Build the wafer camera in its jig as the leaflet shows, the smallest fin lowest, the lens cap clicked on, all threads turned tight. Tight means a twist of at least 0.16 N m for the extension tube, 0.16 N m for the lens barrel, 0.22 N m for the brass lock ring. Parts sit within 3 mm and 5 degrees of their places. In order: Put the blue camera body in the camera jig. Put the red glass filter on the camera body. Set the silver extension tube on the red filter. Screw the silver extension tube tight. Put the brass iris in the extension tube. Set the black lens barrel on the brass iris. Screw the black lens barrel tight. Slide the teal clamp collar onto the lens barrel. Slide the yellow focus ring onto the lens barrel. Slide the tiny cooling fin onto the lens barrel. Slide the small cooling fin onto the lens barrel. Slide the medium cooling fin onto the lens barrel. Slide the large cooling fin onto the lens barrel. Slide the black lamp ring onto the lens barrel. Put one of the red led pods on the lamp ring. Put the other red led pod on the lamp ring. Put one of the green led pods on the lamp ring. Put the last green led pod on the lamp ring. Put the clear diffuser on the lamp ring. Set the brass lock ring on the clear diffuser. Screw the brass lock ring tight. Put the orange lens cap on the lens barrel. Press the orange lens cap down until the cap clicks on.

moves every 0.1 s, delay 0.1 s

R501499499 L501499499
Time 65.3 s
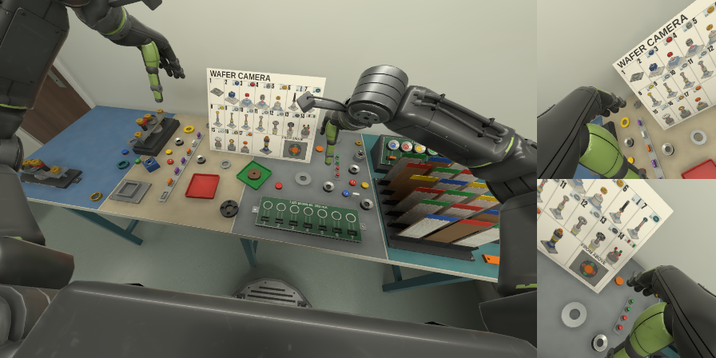C554 R538587342500600500512500599096t515488623i521606624m504606625r487607622l472604602e604559290 L437555362501600500490500401096t515512623i521394624m504394625r487393622l472396602e386550296 E506553

E490498
E466493
E433486
E401479
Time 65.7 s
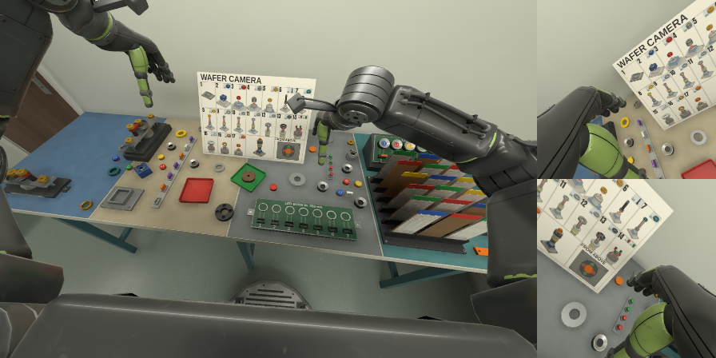C553 R529587345500600500504500600096t515488623i521606624m504606625r487607622l472604602e599560298 L427556357501600500497500400096t515512623i521394624m504394625r487393622l472396602e381550287 E502552

E378474
E371473
E379475
E404480
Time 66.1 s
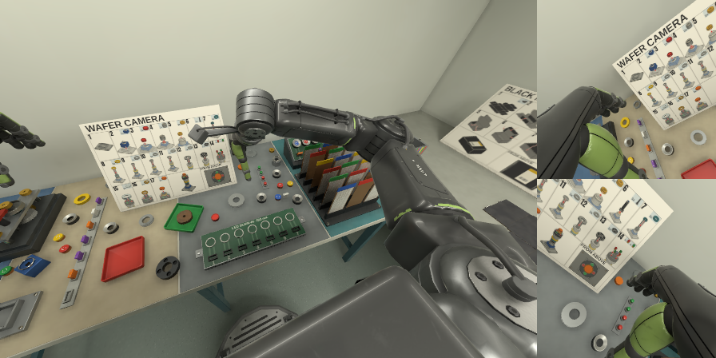C546 R463589343500600500450500586096t515488623i521606624m504606625r487607622l472604602e547562341 L371558298500600500551500414096t515512623i521394624m504394625r487393622l472396602e369552215 E469546

R501499499 E439487
hold
hold
hold
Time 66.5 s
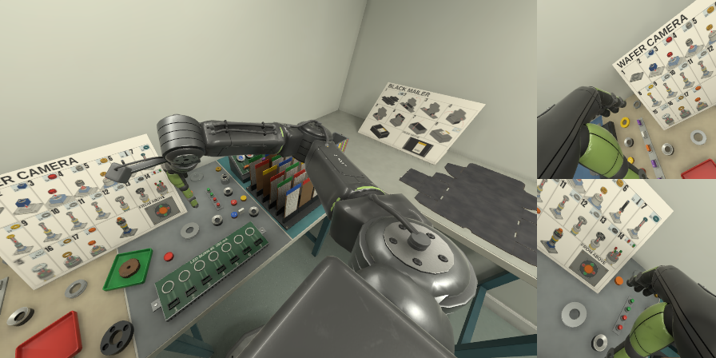C544 R440590333500600500433500574096t515488623i521606624m504606625r487607622l472604602e523563349 L359559270500600501568500427096t515512623i521394624m504394625r487393622l472396602e375553188 E457543

hold
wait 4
L501498501501500501500
L500497504503501502500
L498496506505502503500
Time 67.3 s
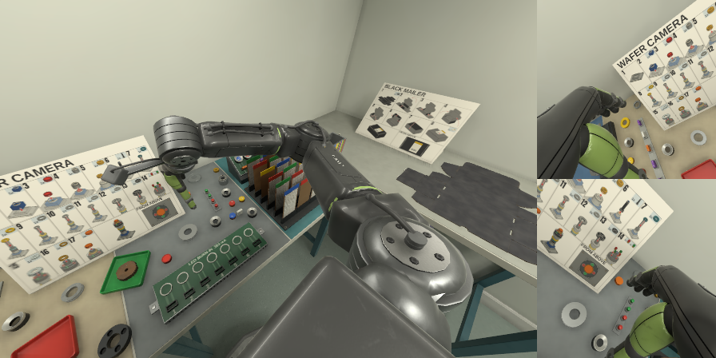C543 R440590333500600500433500574096t515488623i521606624m504606625r487607622l472604602e523563349 L359559270499600502568502427096t515512623i521394624m504394625r487393622l472396602e375554188 E457543

L498495508506503504500
L497494511508503506500
L497493513510504507500
L497491514511505508500
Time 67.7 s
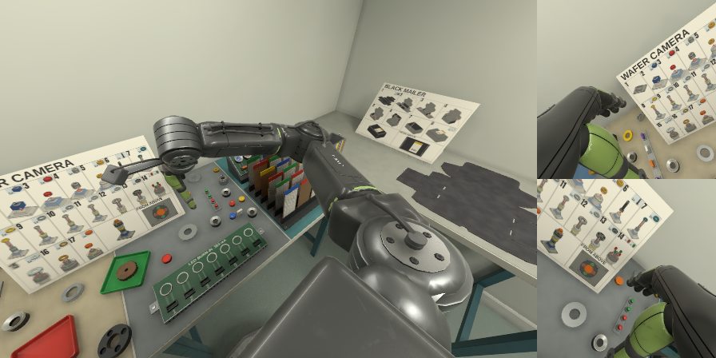C543 R440590333500600500433500574096t515488623i521606624m504606625r487607622l472604602e523563349 L357557275493599512565514425096t515512623i521394624m504394625r487393622l472396602e375556187 E457543

L496488514512505509500
L497486515514506510500e501504493
L499483516515507512500e501503490
Re500502500 L500480515515507513500e501506492
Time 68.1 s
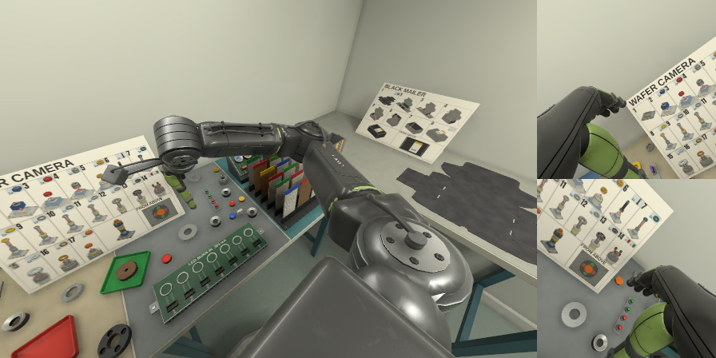C543 R440590333500600500433500574096t515488623i521606624m504606625r487607622l472604602e523563349 L355551282481593532554537425096t515512623i521394624m504394625r487393622l472396602e376557183 E457543

L501477514515508516500e501507494
Re500498500 L501475513515509520500e502506492
L501473511514509525500e502506491
L499468509513508532500e502502491
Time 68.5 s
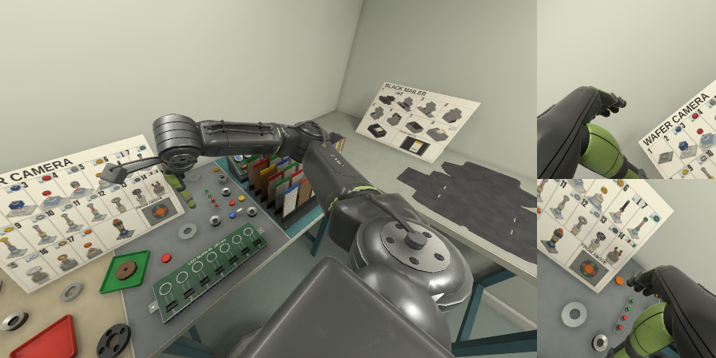C543 R440590333500600500433500574096t515488623i521606624m504606625r487607622l472604602e522563349 L354542288466579551535561429096t515512623i521394624m504394625r487393622l472396602e376559181 E457543

L498470507509507540500e502501492
L498468504505505547500e502498492
L500470501501502552500e501497495
L503474499498500555500e502497493
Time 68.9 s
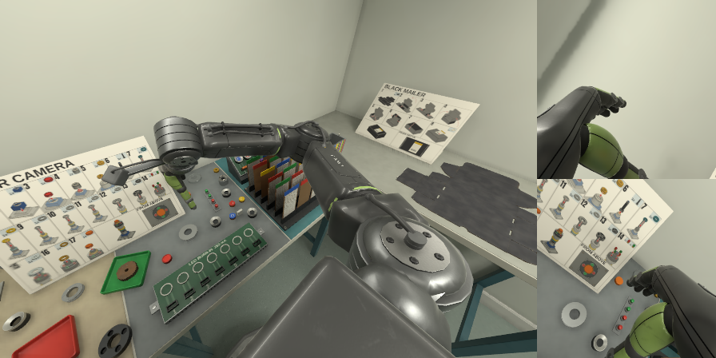C543 R440591333500600500433500574096t515488623i521606624m504606625r487607622l472604602e523564349 L351527292433535565479575437096t515512623i521394624m504394625r487393622l472396602e377560176 E457543

L505478498495499556500e502497492
L508481497493498557500e502494492
L511493498490498558500
L517500500488499558500
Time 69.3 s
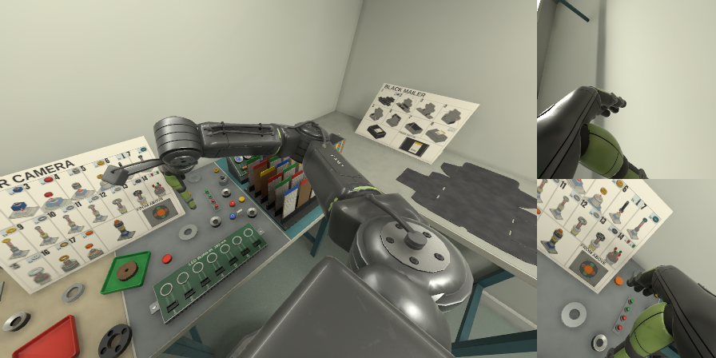C543 R440591333500600500433500574096t515488623i521606624m504606625r487607622l472604602e522563349 L353516291426477563433528431096t515512623i521394624m504394625r487393622l472396602e378557172 E457543

L524506502487500561500
L533511504486503563500
L543516505485507567500
L551522505485511571500
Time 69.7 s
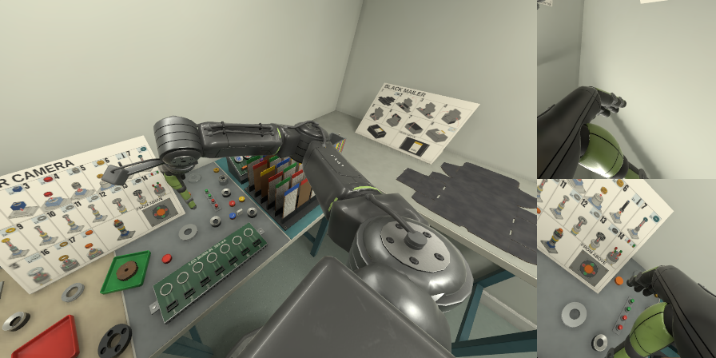C543 R440591333500600500433500574096t515488623i521606624m504606625r487607622l472604602e523563349 L366519293470439573442451435096t515512623i521394624m504394625r487393622l472396602e380554169 E457543

L553528503486515572500e500485503
L547534498486517570500e501481502
L536539492486518567500e501483503
L523542487485519563500e501485502
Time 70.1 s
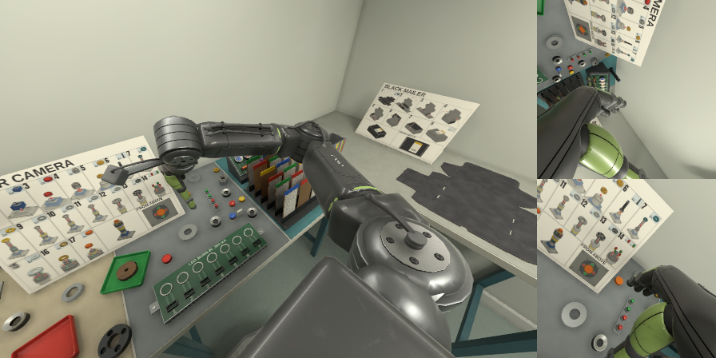C543 R440590333500600500433500574096t515488623i521606624m504606625r487607622l472604602e522563349 L387531294538459583502411454096t515512623i521394624m504394625r487393622l472396602e380548170 E457543

L510542482484519559500e502484501
L498540477483518554500e503484501
L488535474481517550500e504483499
L481528472480516546500e504484500
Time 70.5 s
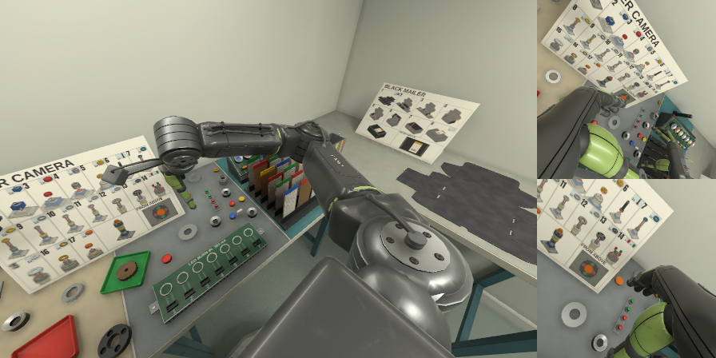C543 R440591333500600500433500574096t515488623i521606624m504606625r487607622l472604602e522563349 L393552286567529568565433464096t515512623i521394624m504394625r487393622l472396602e381542169 E457543

L477521471480514541500e503488501
L475514471480512536500e503489499
L474508472481510531500e504488499
L475504472482508527500e504490499
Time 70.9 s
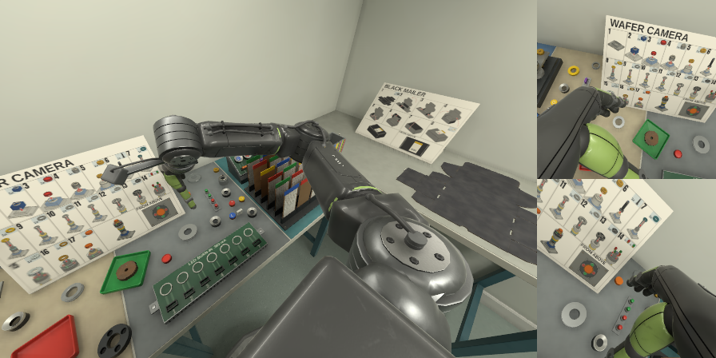C543 R440590333500600500433500574096t515488623i521606624m504606625r487607622l472604602e522563349 L380565270539585535589475461096t515512623i521394624m504394625r487393622l472396602e383535168 E457543

L478500475483507523500e503492499
L482497478485505519500e502493500
L485496481487503515500e502493500
L489495485490502511500e502495499
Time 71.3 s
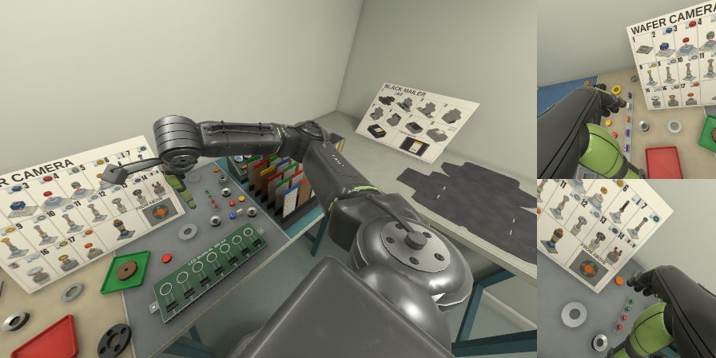C543 R440590333500600500433500574096t515488623i521606624m504606625r487607622l472604602e522563349 L370566260513598512590493457096t515512623i521394624m504394625r487393622l472396602e384533167 E457543

L492496489493502508500e501497500
L496497493496501505500
L499498497498500503500
hold
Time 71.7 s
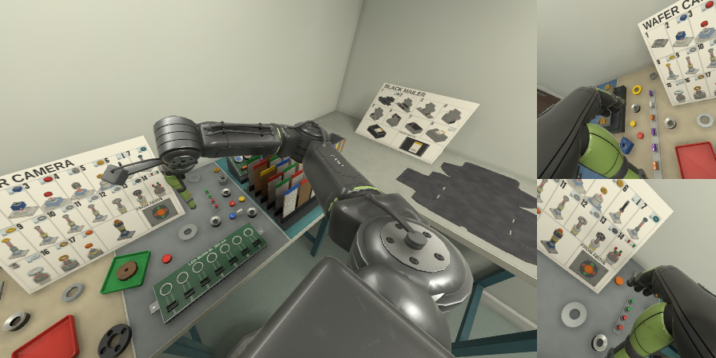C543 R440591333500600500433500574096t515488623i521606624m504606625r487607622l472604602e522563349 L365565254500600500589500455096t515512623i521394624m504394625r487393622l472396602e385532167 E457543

hold
hold
hold
L502498499
L503497499
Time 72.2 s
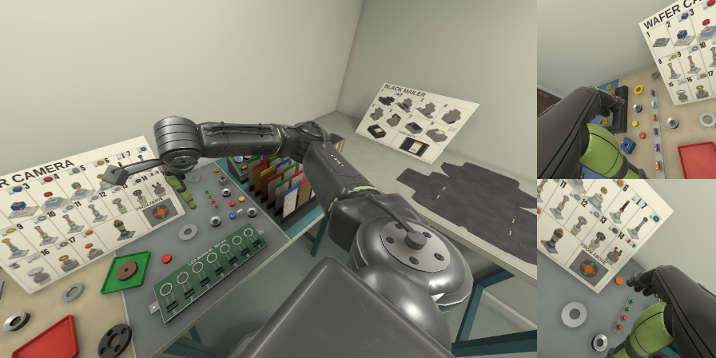C543 R440591333500600500433500574096t515488623i521606624m504606625r487607622l472604602e522563349 L365565254500600500589500455096t515512623i521394624m504394625r487393622l472396602e385531167 E457543

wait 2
L502499500
R501499500
R500498501502499501500
R497496502504497502500
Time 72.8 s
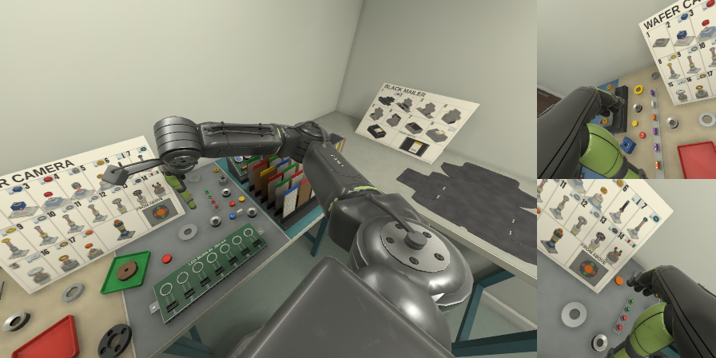C543 R440591333500600501432499574096t515488623i521606624m504606625r487607622l472604602e522563349 L365565254500600500589500455096t515512623i521394624m504394625r487393622l472396602e385531167 E457543

R494493503507495503500
R492491504510493503500
R490489506513491504500e501492501
R488486507515489505500e502491501
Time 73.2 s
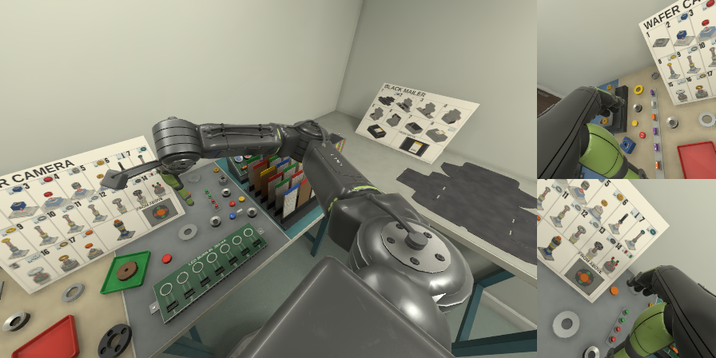C543 R437588335496599510428490568096t515488623i521606624m504606625r487607622l472604602e522562349 L365565254500600500589500455096t515512623i521394624m504394625r487393622l472396602e385531167 E457543

R486482506518487506500e503489501
R484478505522485506500
R483474505526483505500
R483472503529481505500e503487500
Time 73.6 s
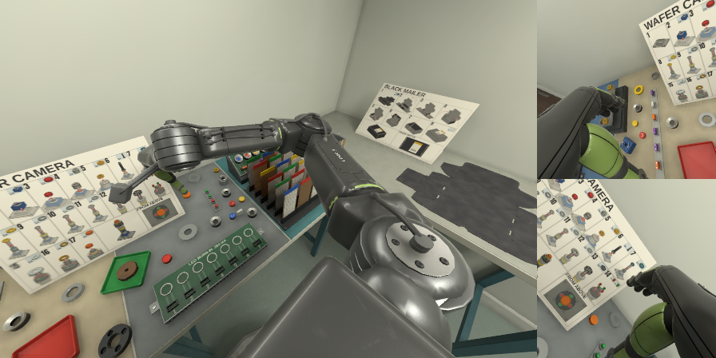C543 R429580339483590539417466543096t515488623i521606624m504606625r487607622l472604602e522557349 L365565254500600500589500455096t515512623i521394624m504394625r487393622l472396602e385531167 E457543

R484469500533480504500e506485501
R485466497537479503500e505487500
R487464494540479503500e508486500
R491463491545478502500e513485500
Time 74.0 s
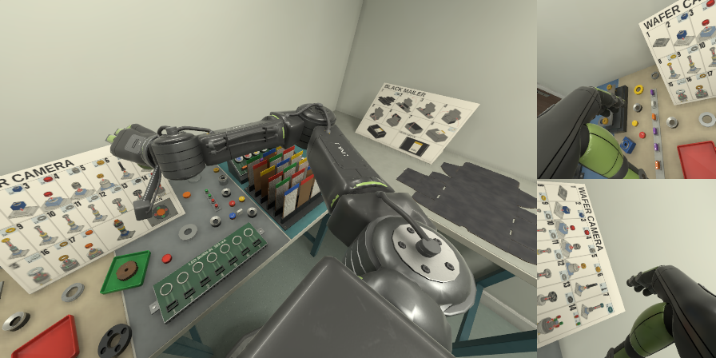C543 R420564340462559571413452494096t515488623i521606624m504606625r487607622l472604602e525550349 L365565254500600500589500455096t515512623i521394624m504394625r487393622l472396602e385531167 E457543

R495465488550478500500
R500469486553478498500
R506476484554480497500
R511481482554481497500
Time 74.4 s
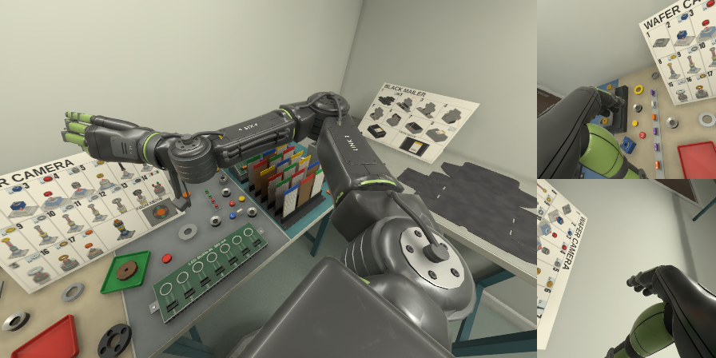C543 R417549336440509580421475443096t515488623i521606624m504606625r487607622l472604602e531546349 L365565254500600500589500455096t515512623i521394624m504394625r487393622l472396602e385531167 E457543

R513489480551482497500
R515495478547482497500
R516500475544481497500
R517504472541480496500
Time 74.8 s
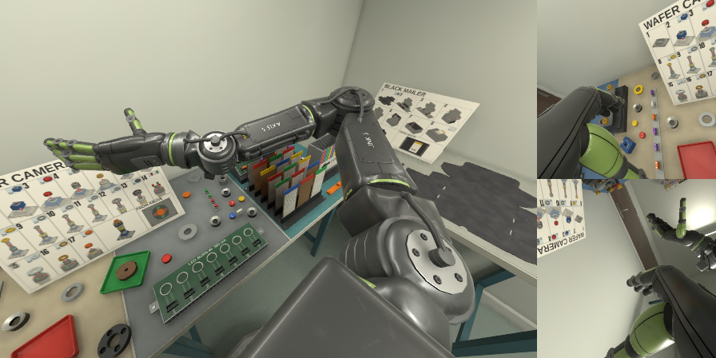C543 R421542326421461547440532427096t515488623i521606624m504606625r487607622l472604602e543543348 L365565254500600500589500455096t515512623i521394624m504394625r487393622l472396602e385531167 E457543

R517508469538480495500
R517510467537478495500
R517513468537477495500
R518516472538477496500
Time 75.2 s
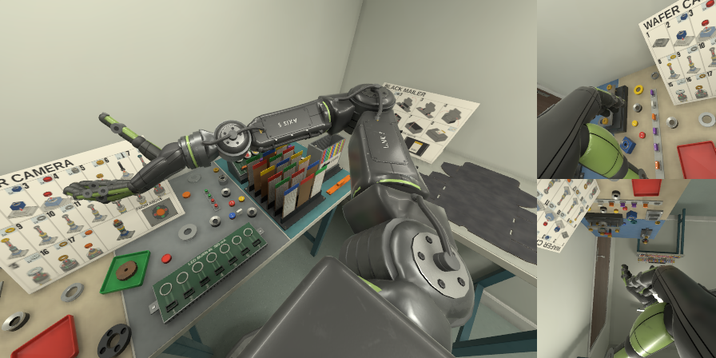C543 R428547309411456487468580449096t515488623i521606624m504606625r487607622l472604602e551542347 L365565254500600500589500455096t515512623i521394624m504394625r487393622l472396602e384531167 E457543

R518519476540477496500
R518522483542478496500
R518523491544477497500
R517523501545477497500e492493500
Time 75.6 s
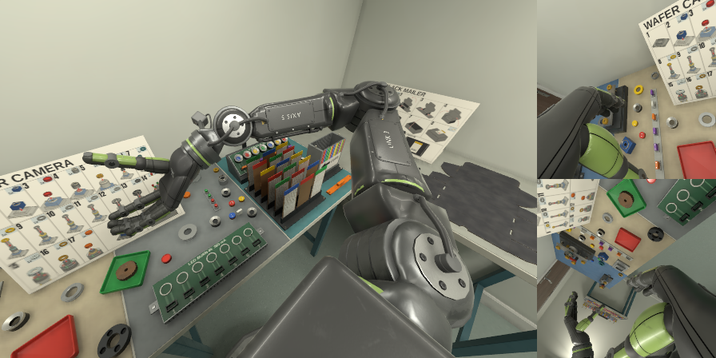C543 R436557298422486439483599498096t515488623i521606624m504606625r487607622l472604602e551539346 L365565254500600500589500455096t515512623i521394624m504394625r487393622l472396602e384531167 E457543

R516522511546478497500e492495501
R515521519546479497500e492494500
R515517526544479495500e491492499
R514512531542481494500e491492499
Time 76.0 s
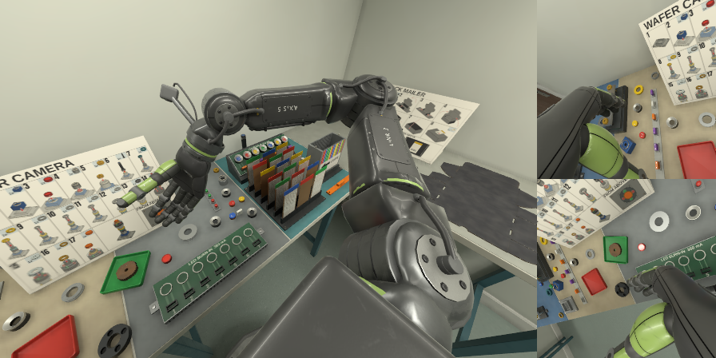C543 R444569304447539425479580556096t515488623i521606624m504606625r487607622l472604602e548536346 L365565254500600500589500455096t515512623i521394624m504394625r487393622l472396602e385531167 E457543

R513506534539483493500e492494500
R513501536537485491500e491492499
R513497536533488490500e492493499
R512493533529490490500e492494499
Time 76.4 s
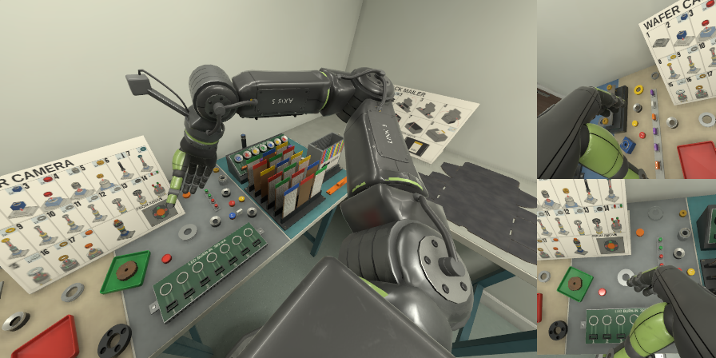C543 R450573320471582450469541586096t515488623i521606624m504606625r487607622l472604602e545533346 L365565254500600500589500455096t515512623i521394624m504394625r487393622l472396602e385531167 E457543

R512490530526492490500e493495499
R512489527522494490500e494495499
R511489523518496491500e495495499
R510488520516497492500e495497500
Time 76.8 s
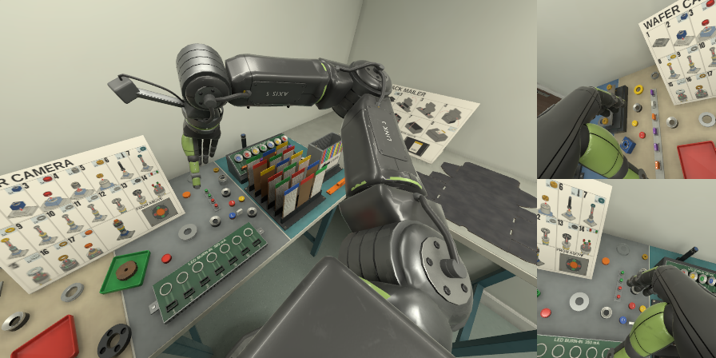C543 R455570333487597478463516592096t515488623i521606624m504606625r487607622l472604602e543532345 L365565254500600500589500455096t515512623i521394624m504394625r487393622l472396602e385531167 E457543

R509489516513498493500e496498500
R507492511509499495500e497497499
R505494507506499496500e498499500
R504495504504499498500
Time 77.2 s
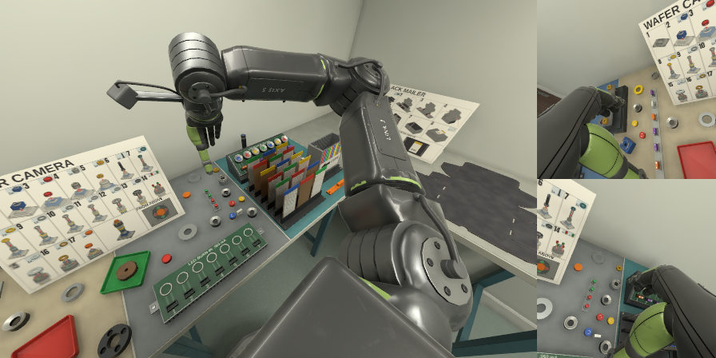C543 R459566341498600496462502592096t515488623i521606624m504606625r487607622l472604602e541530345 L365565254500600500589500455096t515512623i521394624m504394625r487393622l472396602e385531167 E457543

hold
hold
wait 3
R502499499
hold
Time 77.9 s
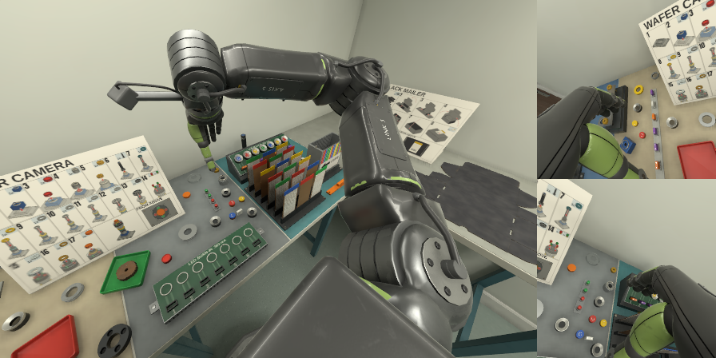C543 R460565343500600500461500592096t515488623i521606624m504606625r487607622l472604602e541530345 L365565254500600500589500455096t515512623i521394624m504394625r487393622l472396602e385531167 E457543

hold
hold
E507501
E528505
E559509
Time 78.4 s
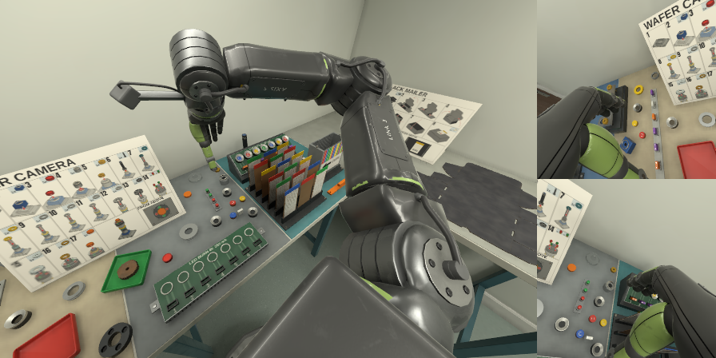C544 R462565343500600500462500593096t515488623i521606624m504606625r487607622l472604602e543530344 L366565256500600500589500453096t515512623i521394624m504394625r487393622l472396602e384531169 E458543

E592514
E617518
E628520
E622519
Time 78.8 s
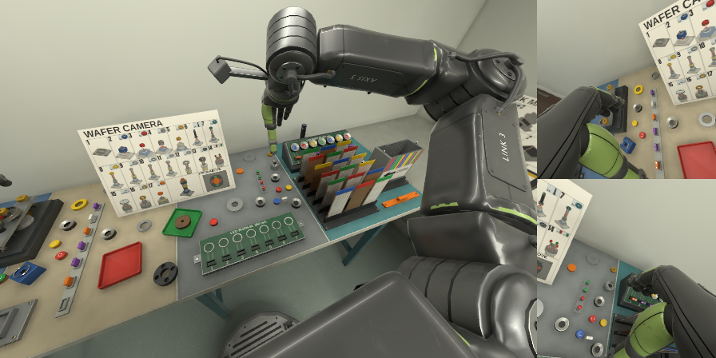C548 R517563347500600500508500600096t515488623i521606624m504606625r487607622l472604602e590529312 L392563313500600500558500419096t515512623i521394624m504394625r487393622l472396602e368530227 E485547

E601515
E567510
hold
hold
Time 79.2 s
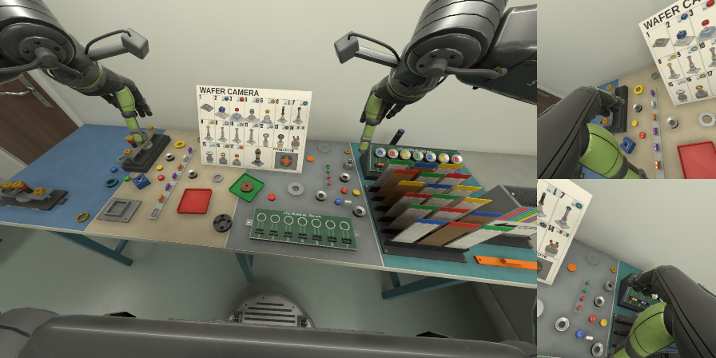C551 R555562335500600500541500591096t515488623i521606624m504606625r487607622l472604602e612528277 L425562344500600500528500404096t515512623i521394624m504394625r487393622l472396602e375529271 E504550

hold
hold
hold
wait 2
B501497506
